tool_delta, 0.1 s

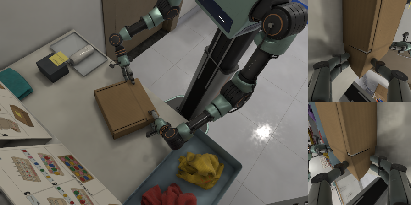R 1 1026 732, 40 61 -69, -24 79 56, 50, tips 0 -34 145, 12 32 147, -12 32 146. L 118 1025 510, -32 64 70, -33 -77 55, 50, tips 0 35 146, 12 -32 147, -12 -33 147. Base. Camera 1080, 11 86 51, 99 -12 0

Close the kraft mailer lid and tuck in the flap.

R502501503501500500496t500503500i500500500m500500500 L501498503499500499485t500495499i500500500m500500500 B500500500
